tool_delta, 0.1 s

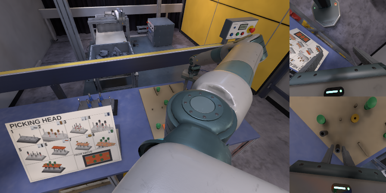R 318 680 735, 0 100 0, -82 0 57, 34. L -467 355 -15, 0 100 0, -46 0 -89, 128. Base. Head -62 45. Camera 722, 0 70 71, 100 0 0

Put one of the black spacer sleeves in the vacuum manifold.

R500500500500500500466 L500500500500500500500 B500500500
